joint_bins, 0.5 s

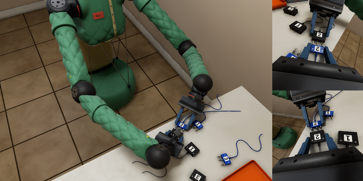R joints 72 14 -38 42 -82 107 -85, 1009 -114 20, -33 74 -59, 91 41 0, 49. L joints 58 17 -41 81 -108 65 -25, 979 -48 19, 34 -75 -56, -91 -41 0, 44. Torso joints 444. Camera 1292 -492 915, -52 33 -79, 54 84 -1

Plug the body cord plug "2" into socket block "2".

128 128 128 128 128 128 128 91 130 123 126 122 127 126 128 80 128
